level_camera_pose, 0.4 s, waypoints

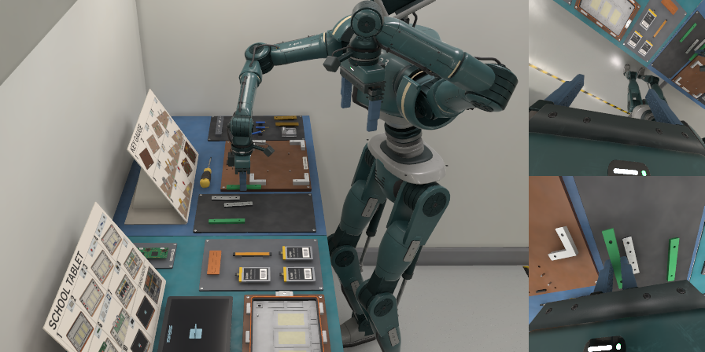R -71 1049 1622, 0 100 0, 2 0 -100, 15. L 202 587 1193, 0 100 0, -34 0 94, 110. Base. Camera 1109, 0 53 85, 100 0 0
R482762656500600500502500400015 L550647548500600500466500594110 B500500500

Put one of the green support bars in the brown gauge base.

R503762685500600500500500400000 L551647548
